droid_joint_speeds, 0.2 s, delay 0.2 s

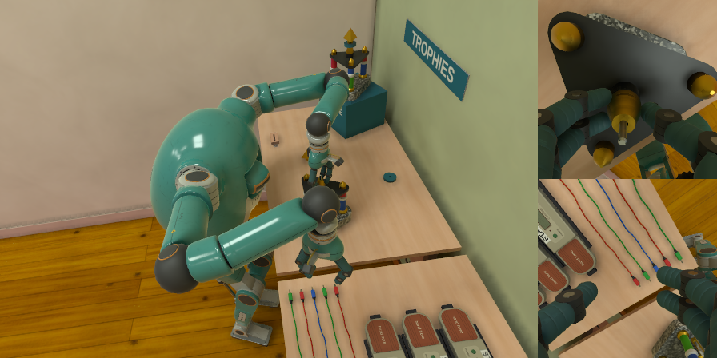R joints 107 99 -67 106 -70 101 47, 430 -385 305, 1 1 -100, -97 22 -1, 50, tips 0 -34 146, 12 33 147, -12 33 147. L joints 107 47 -67 123 -82 93 -15, 356 41 195, 0 0 -100, -41 -91 0, 24, tips 0 20 145, 12 -21 146, -12 -21 146. Torso joints 429. Base. Camera 509 -874 1056, -26 70 -66, 96 24 -11

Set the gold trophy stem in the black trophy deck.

[0.00, 0.00, 0.00, 0.00, 0.00, 0.00, 0.00, 0.60, 0.000, 0.000, 0.000, 0.000, 0.000, 0.000, 0.000, 0.000, 0.000, 0.09, 0.02, 0.08, -0.03, 0.14, 0.07, 0.03, 0.64, 0.000, 0.057, 0.000, 0.000, -0.053, 0.001, 0.000, -0.052, 0.000, 0.000, 0.000, 0.000, 0.00]
